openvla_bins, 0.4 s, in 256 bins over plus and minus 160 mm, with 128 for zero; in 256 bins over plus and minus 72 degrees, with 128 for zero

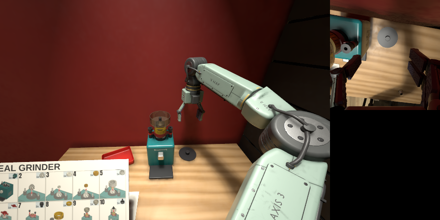R 122 40 597, 0 88 48, 98 -9 17, 92. Base. Camera 577, 0 -88 -47

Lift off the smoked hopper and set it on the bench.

63 90 101 128 144 137 255 128 128 128
